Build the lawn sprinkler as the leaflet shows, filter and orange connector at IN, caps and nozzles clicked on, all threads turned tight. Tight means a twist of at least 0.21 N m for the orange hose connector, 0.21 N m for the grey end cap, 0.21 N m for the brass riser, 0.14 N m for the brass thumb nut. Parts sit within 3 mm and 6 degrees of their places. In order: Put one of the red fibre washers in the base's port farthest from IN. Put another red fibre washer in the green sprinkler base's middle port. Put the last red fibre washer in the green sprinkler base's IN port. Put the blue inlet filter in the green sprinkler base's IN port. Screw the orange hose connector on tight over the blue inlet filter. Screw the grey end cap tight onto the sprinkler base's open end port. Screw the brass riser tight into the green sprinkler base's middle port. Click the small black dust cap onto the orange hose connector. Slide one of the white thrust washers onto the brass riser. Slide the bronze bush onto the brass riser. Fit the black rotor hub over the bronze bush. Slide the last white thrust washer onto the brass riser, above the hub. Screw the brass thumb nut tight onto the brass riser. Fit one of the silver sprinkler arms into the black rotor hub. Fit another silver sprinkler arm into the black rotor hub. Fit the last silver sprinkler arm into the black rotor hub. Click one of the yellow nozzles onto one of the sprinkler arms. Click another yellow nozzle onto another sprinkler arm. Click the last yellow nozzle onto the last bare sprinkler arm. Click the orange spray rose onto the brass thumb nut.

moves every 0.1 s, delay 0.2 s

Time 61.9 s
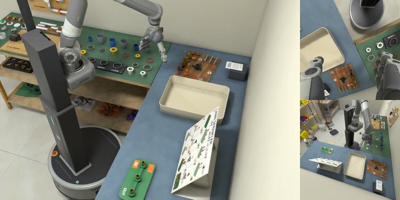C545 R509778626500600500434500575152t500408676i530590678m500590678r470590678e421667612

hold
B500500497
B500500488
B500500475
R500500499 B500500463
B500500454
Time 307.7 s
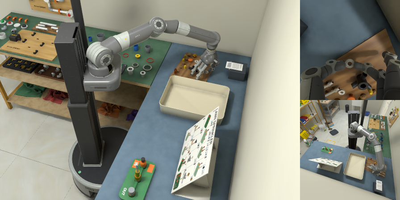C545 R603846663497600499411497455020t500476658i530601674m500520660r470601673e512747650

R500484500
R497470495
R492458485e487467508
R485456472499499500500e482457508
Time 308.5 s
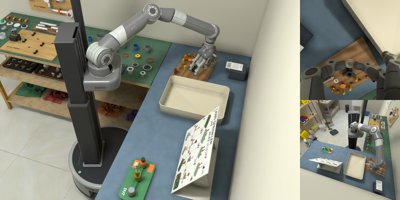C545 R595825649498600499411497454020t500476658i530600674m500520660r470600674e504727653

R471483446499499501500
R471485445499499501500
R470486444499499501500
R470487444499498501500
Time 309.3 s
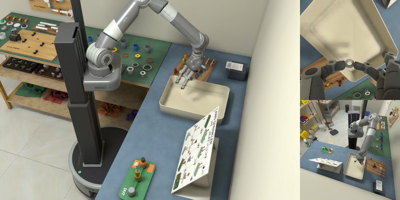C545 R569811601497600499413497450020t500476658i530600674m500520660r470600674e492696641

R470491445499499501500
R471492445
R471492444500499501500
R470492445500498501500
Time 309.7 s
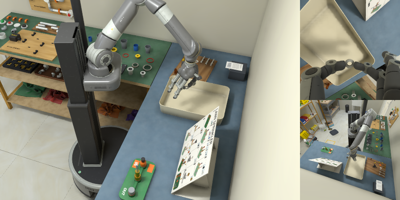C545 R555806577497600499414497449020t500476658i530600674m500520660r470600674e489687630

R470493445
R470494445499499500500
R470495445
R470496445500499501500
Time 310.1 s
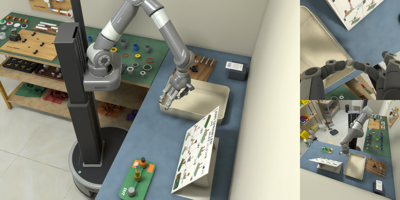C545 R541803553497600499415497447020t500476658i530600674m500520660r470600674e489681617

R470496444
R471496445499499500500
R470497445499499500500
R470498445500499500500
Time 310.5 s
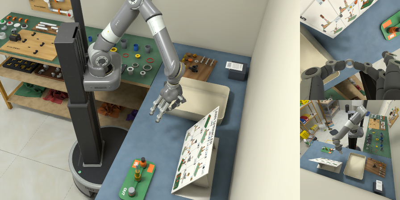C545 R528801528496600500416497445020t500476658i530600674m500520660r470600674e489679603

R470499444500499500500
R470500445499499500500
R470501445499499500500
R470502445499499500500
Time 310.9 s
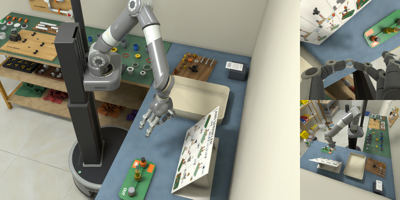C545 R514801504497600500417497444020t500476658i530600674m500520660r470600674e491680587

R471504445499498500500
R471506445
R470508445500499500500
R471513447
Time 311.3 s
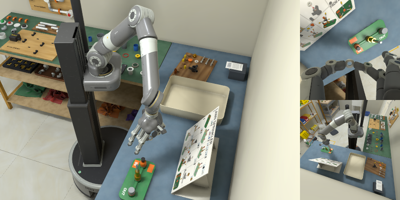C545 R501802479496600499419497442020t500476658i530600674m500520660r470600674e493686569

R473520450499499500500
R480522462
R489520480
R497513494
